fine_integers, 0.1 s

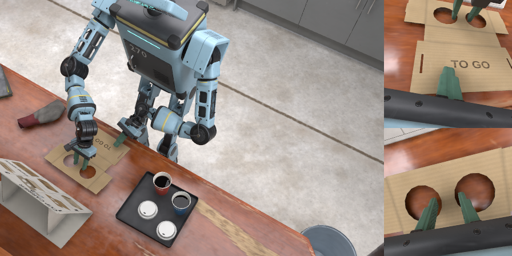R 563 -22 22, 37 0 -93, 0 -100 0, 40. L 378 35 17, 80 -17 -58, -21 -98 0, 0. Base. Camera 1171 820 1676, -53 -27 -80, -56 83 9
56289,-2169,2157,30821,-15,5913,3972,37809,3524,1708,26925,-2770,13888,0,0,0,0

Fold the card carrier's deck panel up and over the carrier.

56573,-2231,1882,30969,-7,4956,3972,37684,3764,636,27191,-2812,13548,0,4,1,-1
